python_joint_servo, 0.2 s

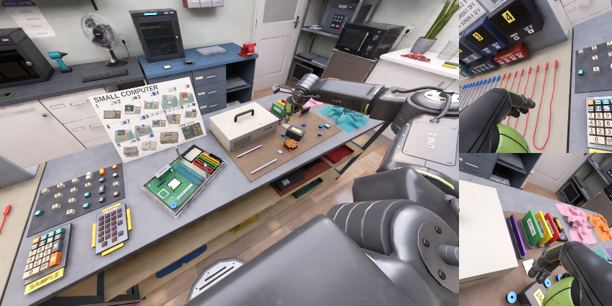R joints 113 76 -124 84 -115 57 -120, 508 -571 140, 0 0 -100, 75 -66 0, 35, tips 15 22 125, 23 72 125, 6 72 125, -10 40 66, -21 39 60. L joints -11 67 40 129 55 -104 48, 349 469 220, 0 0 -100, -82 -57 1, 96, tips 15 12 123, 21 -106 124, 4 -106 125, -13 -107 122, -28 -104 102. Torso joints 464. Base. Head -28 48. Camera 91 -37 571, 59 -32 -74, -47 -88 0
right.servo_j([1.972, 1.323, -2.162, 1.466, -2.011, 0.991, -2.094])
right.gripper.move(0.035)
right.move_thumb(0.015, 0.022, 0.125)
right.move_index(0.023, 0.072, 0.125)
right.move_middle(0.006, 0.072, 0.125)
right.move_ring(-0.010, 0.040, 0.066)
right.move_little(-0.021, 0.039, 0.060)
left.servo_j([-0.199, 1.161, 0.701, 2.248, 0.954, -1.807, 0.834])
left.gripper.move(0.096)
left.move_thumb(0.015, 0.012, 0.123)
left.move_index(0.021, -0.106, 0.124)
left.move_middle(0.004, -0.106, 0.125)
left.move_ring(-0.013, -0.107, 0.122)
left.move_little(-0.028, -0.104, 0.102)
torso.move(0.464)
base.move(0.000, 0.000, 0.000)
head.move(-0.490, 0.837)

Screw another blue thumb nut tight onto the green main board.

right.servo_j([1.941, 1.339, -2.151, 1.380, -1.889, 0.861, -2.366])
right.move_little(-0.021, 0.039, 0.059)
